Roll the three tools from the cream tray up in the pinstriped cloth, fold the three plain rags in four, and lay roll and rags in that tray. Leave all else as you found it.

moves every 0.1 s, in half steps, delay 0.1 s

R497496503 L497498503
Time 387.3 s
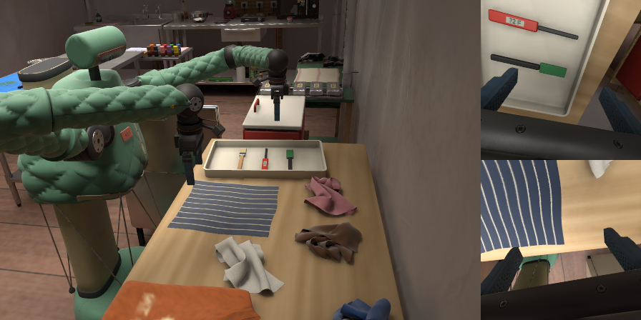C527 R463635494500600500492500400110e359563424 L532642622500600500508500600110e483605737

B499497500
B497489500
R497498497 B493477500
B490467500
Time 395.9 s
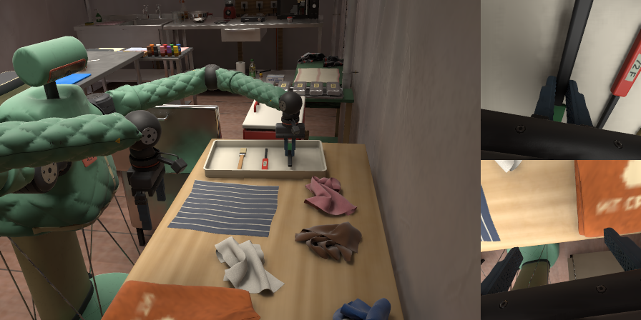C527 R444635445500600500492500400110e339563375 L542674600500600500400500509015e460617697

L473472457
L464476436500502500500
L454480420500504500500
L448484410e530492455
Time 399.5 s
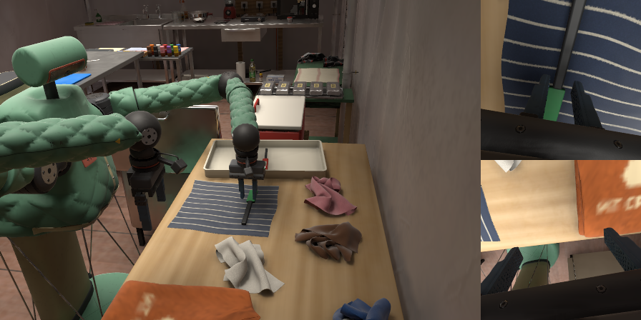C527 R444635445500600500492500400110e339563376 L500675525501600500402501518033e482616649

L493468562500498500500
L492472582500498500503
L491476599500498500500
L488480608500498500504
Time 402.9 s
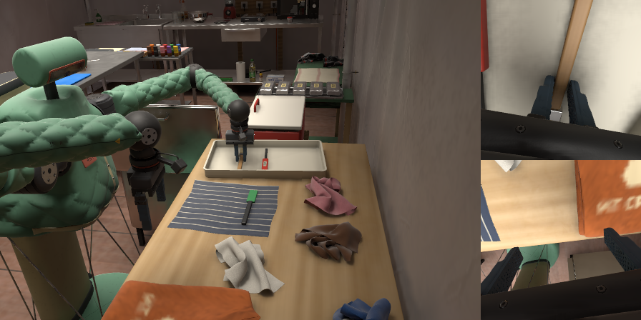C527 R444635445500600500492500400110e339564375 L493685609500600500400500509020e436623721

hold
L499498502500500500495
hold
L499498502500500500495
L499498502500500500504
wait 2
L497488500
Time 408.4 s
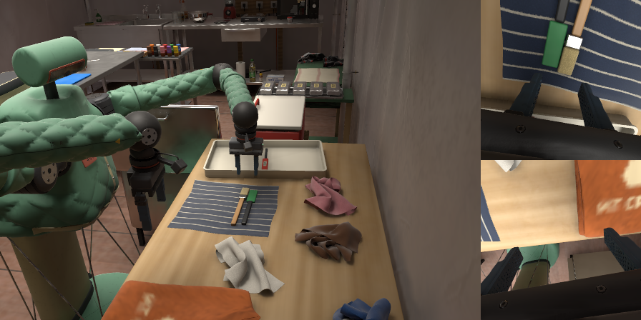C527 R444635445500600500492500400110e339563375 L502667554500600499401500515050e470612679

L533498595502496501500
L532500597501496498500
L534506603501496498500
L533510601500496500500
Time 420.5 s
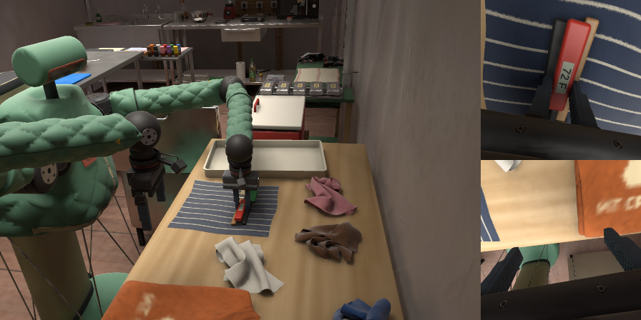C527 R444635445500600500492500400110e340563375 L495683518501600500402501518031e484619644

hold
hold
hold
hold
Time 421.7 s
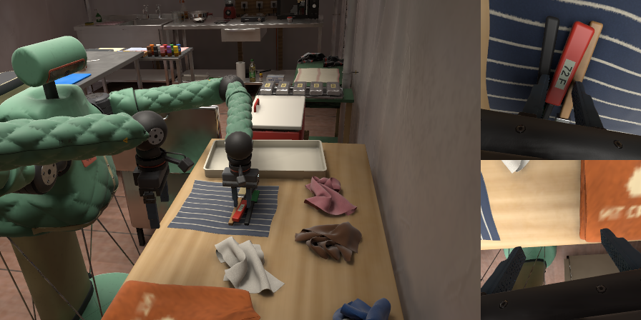C527 R449636447500600500503500400094e347559378 L495679518501600500402501518032e484617644

R551510532500466500493 L499468502
R554512535501466498500 L499472502
R553514536501466498493 L499478504e500490497
R556516539501464498500 L502484510
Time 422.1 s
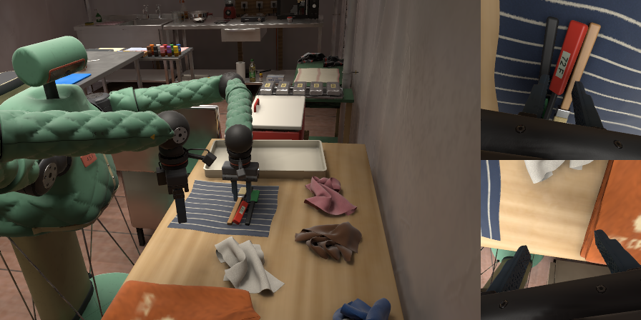C527 R461640454500600500529500404080e362554383 L495674518501600500402501518032e483614644

R559518541500464500494 L507486516
R559520544500466500500 L511488525
R561522546501466498493 L514488530
R560526547500464497500 L517490533
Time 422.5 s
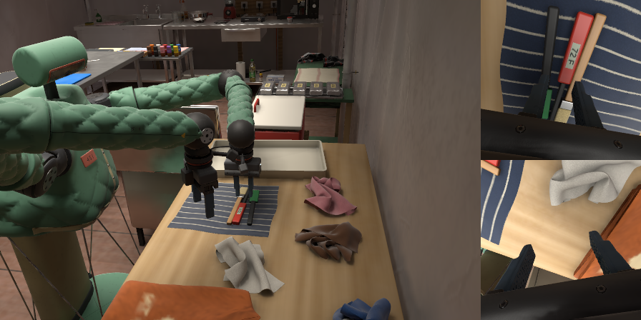C527 R473644462499600500550500413067e375551388 L497672522501600500402501518032e483613647

R561528548500464497493 L519490537
R558528549501466498500 L522492539
R557530550501466498493 L524492540
R556534552500464500500e596542523 L525494542
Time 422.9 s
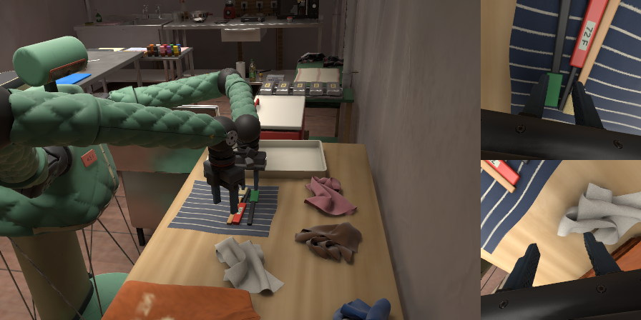C527 R488652474500600500573500432053e397551398 L503671531501600500402501518032e480613655

R553536552500464500493e594554518 L525496539
R552540554501466498500e591542531 L529498537
R552540559500466497494e588528547 L532500537
R550546568500466497500 L541504542502500501500
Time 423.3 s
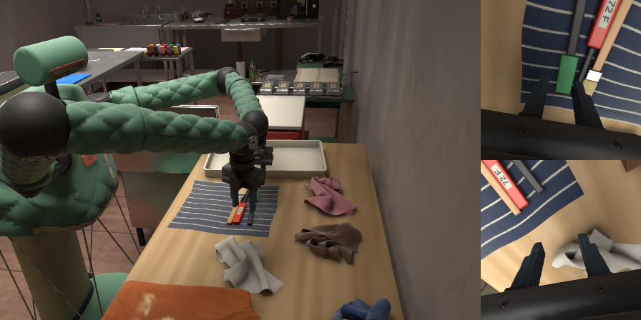C527 R499660484499600500587501451040e411557402 L509671537501600500402501518032e479613660

R551552573501466498493 L548514543
R543558561500468500500 L544522534
R533564548500468500500 L535530527
R515564526501478498500 L518540515500500500500
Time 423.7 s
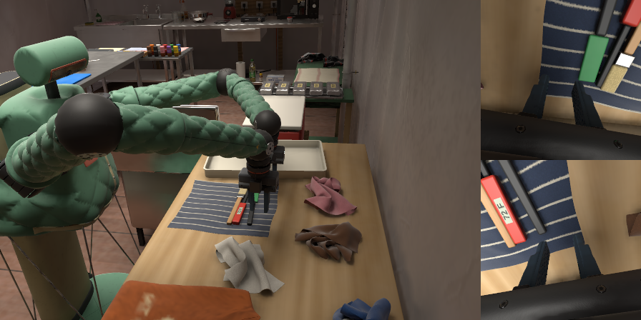C527 R510674498499600500597501477033e431564415 L519676546500600500402500519032e477617665

R504562511501490498500 L503546505e504528495
R497544500 L497540500e505522491
R497528500 L497530500
R497510500 L497514500
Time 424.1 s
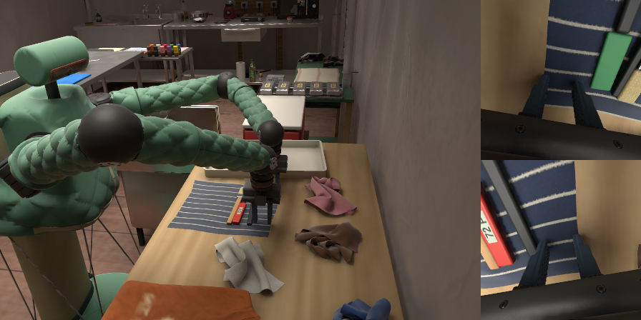C527 R511685500499600500598501482033e436569417 L520685546499600500402499519032e477620665

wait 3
R499498502
R499496502
R497496503
L497496500
hold
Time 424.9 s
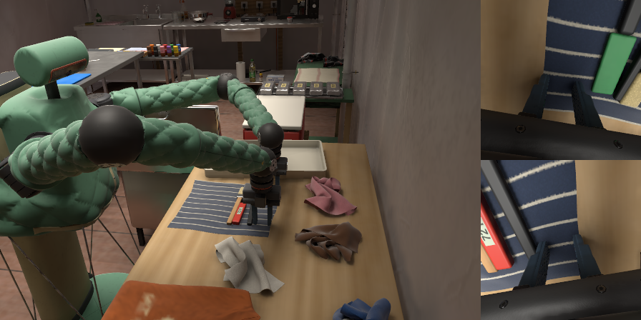C527 R511685500500600500598500481033e436569417 L520686546500600500402499519032e478621665

R497496500
hold
R499498502 L499498502
R499500502 L499500502
R499502502 L499502502
R497504500 L499504502
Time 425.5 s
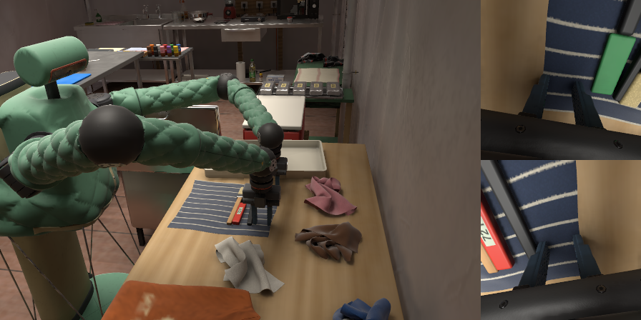C527 R511686500500600500598500481033e436570417 L520686546500600500402499519032e478621665

R497504500 L499504502
R497504500500500500497
R499504502500500500509 L499504502
hold
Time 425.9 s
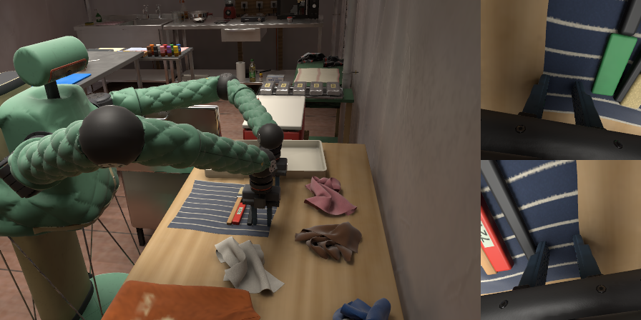C527 R511686500500600500598500481030e436570417 L520686546500600500402500519032e478621665

R496504502500500500496 L496504502500500500493
hold
R493504502500500500490 L493504502500500500490
R492504501 L492504504
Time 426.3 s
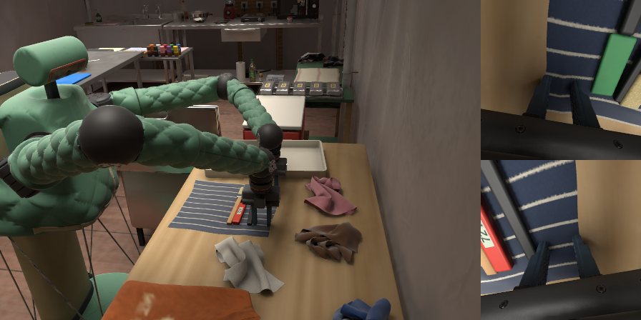C527 R510686500500600500598500481022e436570417 L520686546500600500402500519022e477621665

R492502501499500502492 L492502504500500503492
R490502502 L493502502
R493502502500500500496 L493502502500500500496
R492502501 L490502502
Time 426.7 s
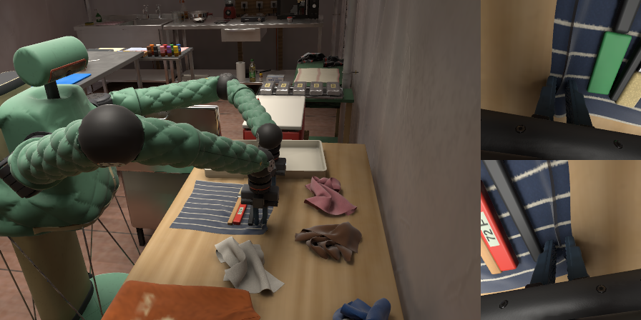C527 R509686500500600500598500481011e436569417 L519686547500600500402500518010e477621666

R490502502500500500497 L490502502500500500497
R490502502 L492502501
R492502501499500502495 L493502502502500501495
R492502501 L493504502
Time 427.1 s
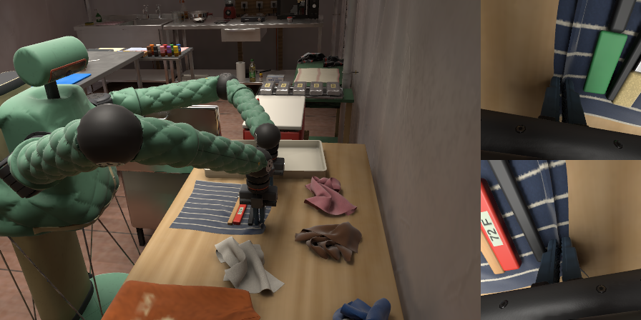C527 R508686500501600500598499482002e435569417 L518686547500600500402500518002e477621666

R492504501 L493502502
hold
R494502501 L496504502
hold
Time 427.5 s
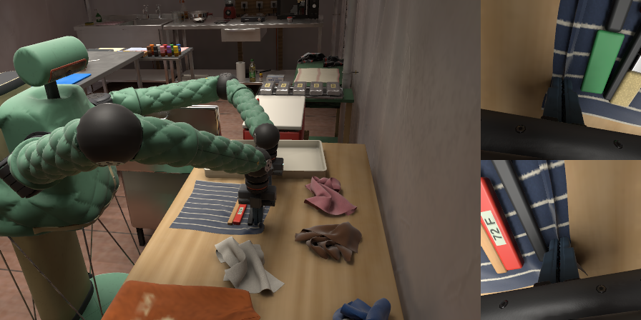C527 R507686501500600500598500482002e435569417 L517686547500600500402500518002e477621666

R497502500
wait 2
R497500500 L499500502
R497496500 L497496500
R497488500 L496490502
R497480500 L496482502
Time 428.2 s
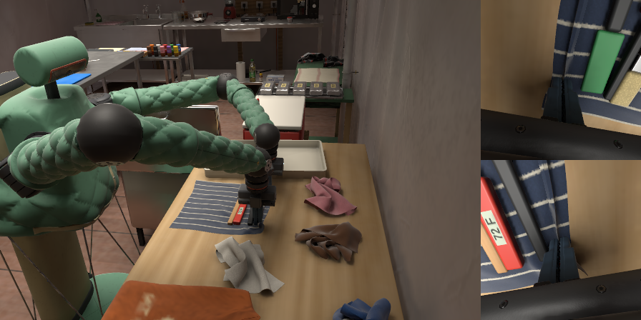C527 R507686501500600500598500482002e435568416 L517686547499600501402499518002e477621666

R496474502 L493474502
R494474501 L493474502498500499500
R497476500500500497500 L493476502498500496500
R497480500501500493500 L493480502498500493500
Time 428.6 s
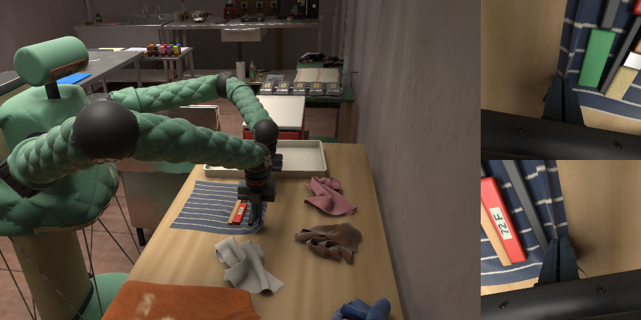C527 R507681501500600500598500482002e433566416 L516682547500600500402500518002e476619667

R493480502499500489500 L490480502498500490500
R489480504497500487500 L486480504497500487500
R486482504497500487500e498500499 L483482504497500487500
R486486504499500489500e499512489 L483486504498500490500
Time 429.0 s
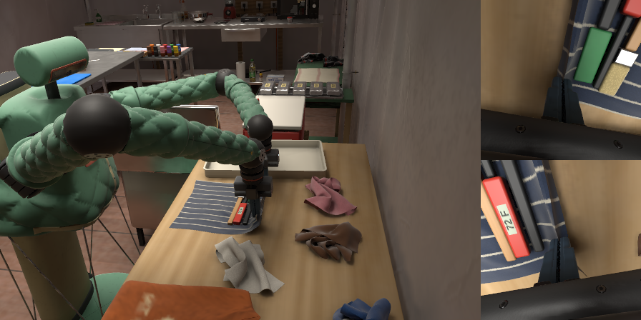C527 R506678501508600499598492482002e429563414 L514678547508600498402508518002e475616670

R489492501498500493500e506524487 L487492503498500493500
R493494502498500496500e510524491 L492496501499500494500
Re511518496 L496498502
hold
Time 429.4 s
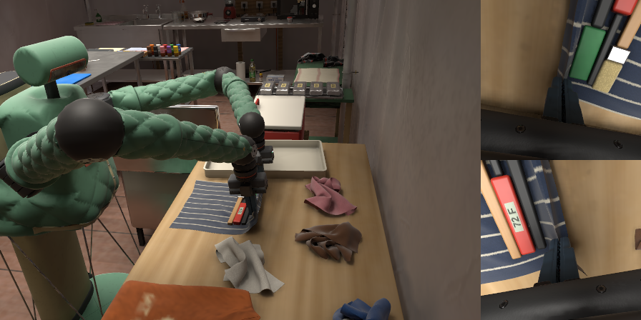C527 R504676501513599498597487482002e428565411 L512677548513599497403513518002e474615672

R497498500
hold
hold
hold
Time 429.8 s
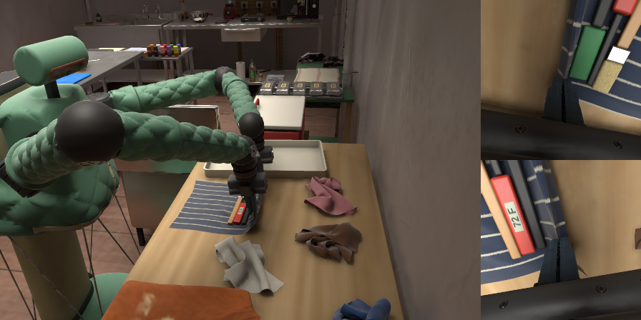C527 R504676501513599498597487482002e428565411 L512676548513599497403513518002e474615672

R496496502500500497500 L496496502500500497500
R492496504498500493500 L493496502498500493500
R486494504496500489500 L489494504498500490500
R481494505497500485500 L485492506497500485500
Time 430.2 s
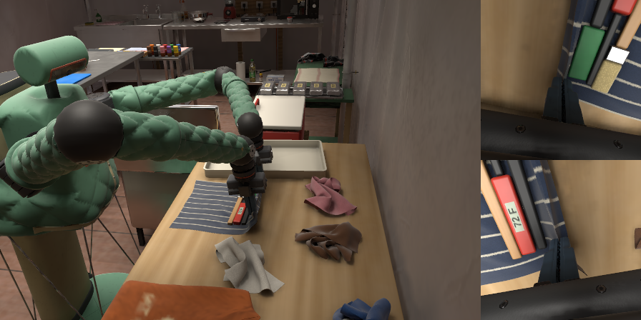C527 R503676501516599497597483482002e427563411 L511676548516599497403517518002e474615673

R478494505497500482500 L478492505495500481500
R475494505497500479500 L476494504497502479500
R475494505495500478500e499512492 L478494505497500479500
R473496504495500478500e502532478 L478494505495500478500
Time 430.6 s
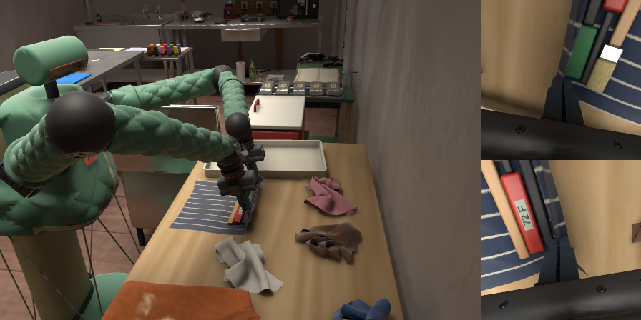C527 R498675502530595495593469482002e424561410 L507675549530595494406531518002e472614677

R475500505495500478500e506528484 L478498505495500478500
R475500505495500478500 L478500505496500476500
R475502505495500478500 L476502506496500476500
R475502505495500478500 L475502505495500478500e496506507
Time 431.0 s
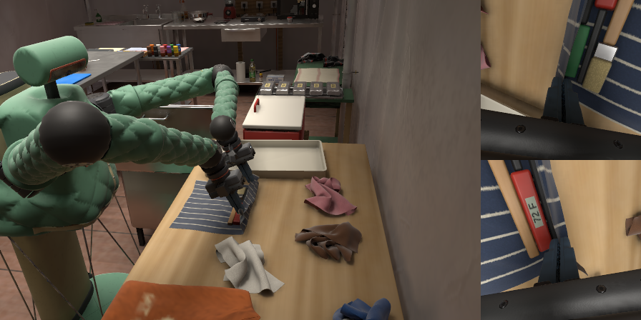C527 R493676503546589492587454484002e424564408 L502676550546588491413547517002e470615680

R475506505495500478500 L475506505497500479500
R475506505495500478500 L478506505497500479500
R475508505497500479500 L478508505497500479500
R475508505497500482500 L476508506495500481500
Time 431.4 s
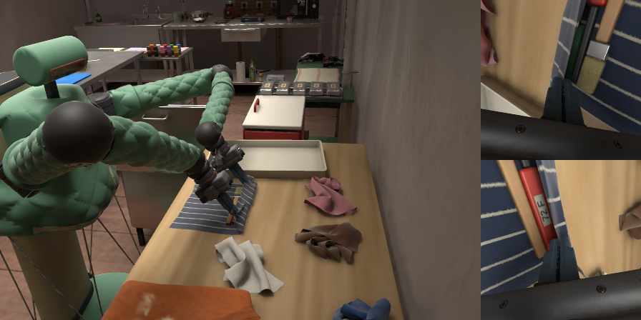C527 R488677504560580489578439485002e426566408 L497677551559580488422560515002e469617681

R478508505496500483500 L478510505498500483500
R481508505497500485500 L481510505497500485500
R486506501498500490500 L486506501498500490500
R489502501498500493500 L492502501499500494500
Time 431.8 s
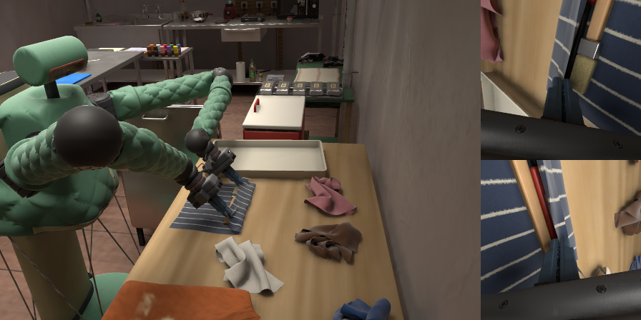C527 R484680505568572488571431487002e429568410 L493680552568572487429569513002e469620682

hold
R497498500
R500498500
hold
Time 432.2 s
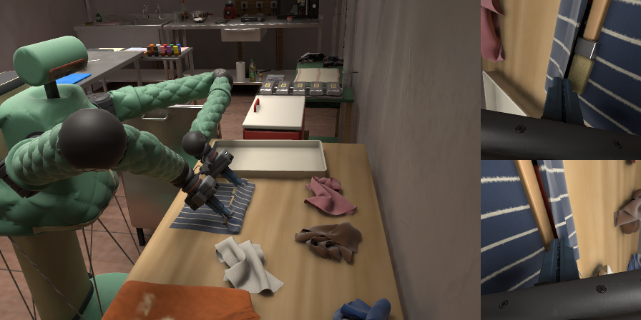C527 R483680505570571487569429487002e430569410 L493680551569571487430570514002e470620682

hold
hold
R499496502500500500510 L499496502498498499510
R500494500500500500508 L502496501498498499508
R501494498 L502494501
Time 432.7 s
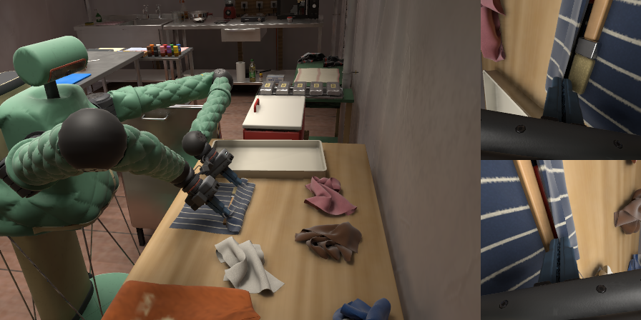C527 R483680505570571487570429487012e430568410 L493680552570571487430571512002e470621682

R501494498 L500494500
hold
R499496502
hold
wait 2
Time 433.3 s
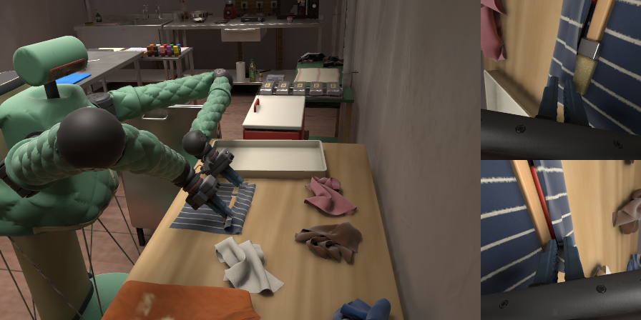C527 R484679505570571487570429487009e429568410 L493679551570571487431571512009e470620682

hold
R492498504 L493496502
R483496504500500503500 L485496503502500501500
R472494505501500506500e500504497 L472494505502500504500
R462492508501500508505 L462492505502500510505e500490500
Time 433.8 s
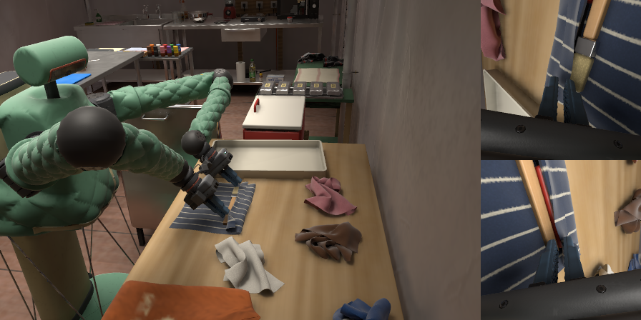C527 R481679505568572487571431487009e429568410 L490679552569572487430570513009e470620682

R458492507504502517500 L459490505503500518500
R459488505505500525510 L458486504505500525510
R462484502506500531500 L458484504506500531500
R465482502506500534505 L462484502506500534505
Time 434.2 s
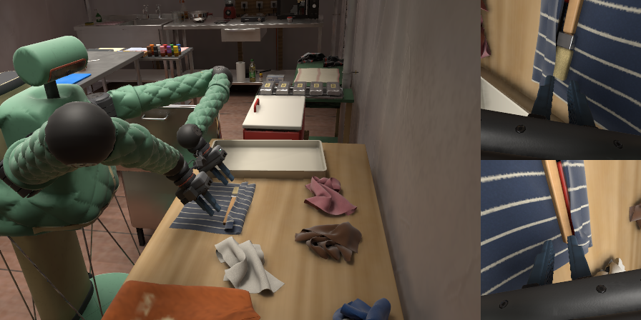C527 R473677506558581489580441485019e426565409 L483677553558581489421559515019e469617682

R465484502506500534500e473488485 L462484502507500535500
R463488503506500534503e482498485 L461488504506500534503
R458494504506500534500 L455492504506500534500
R451498509506500534500 L450498507506500534500e501500496
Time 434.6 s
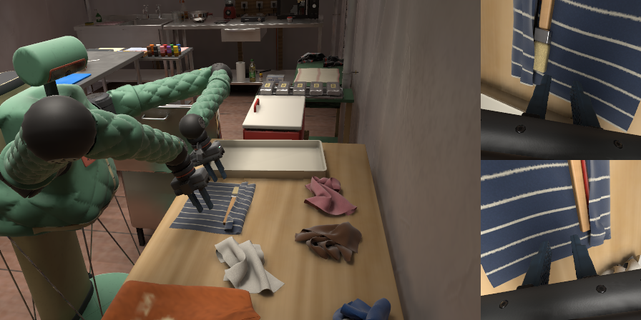C527 R465675507533594494593466483027e418561405 L473675554533594494407533517027e469614681

R444502511506500534500 L444504508507500532500e504506495
R440504513507500532504 L441506511507500532504e503512500
R441508511507500529500 L443508512506500531500e500514503
R447510511505500525500 L450508510504500524500
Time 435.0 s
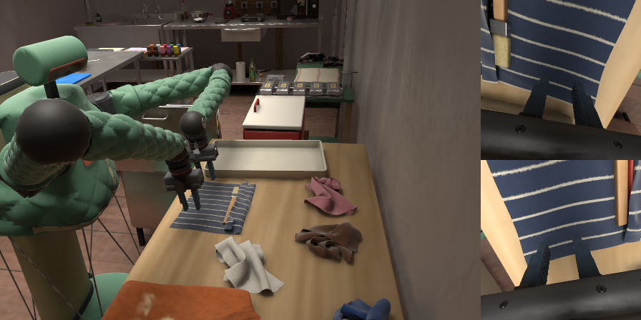C527 R452676509510599499598490482031e417563403 L461676556510600499402510519031e470614681

R461506509503500518500 L462506508503500518500
R476502506501500511500 L476504506503500513500
R487500503501500506500 L489500504
L496498502
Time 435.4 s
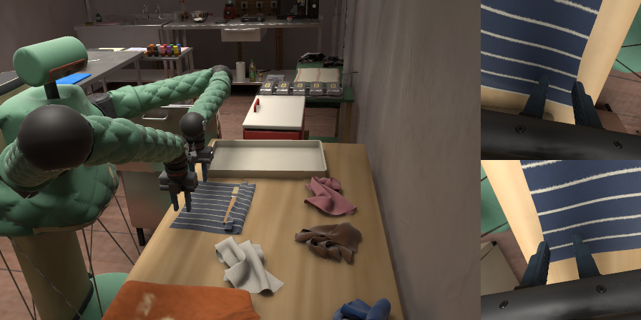C527 R447678510501600500598499482031e418564402 L456678557501600500402500519031e470616681

hold
R499498502
hold
R506496499500500503500 L504496501500500503500
R512492495501500506500 L514492502501500506500
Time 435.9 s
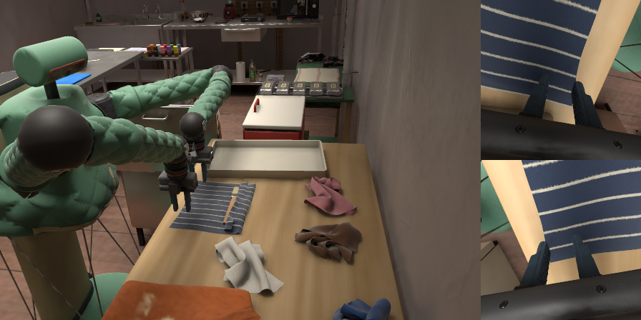C527 R447677510500600500598500482031e418564402 L456677557500600501402500519031e470616681

R527486489501500511500 L528486500501500511500
R540482484503500515497 L541482501503500515497
R552480478505500519500 L554480501503500518500
R559480473503500521500e513532487 L564480501503500521500
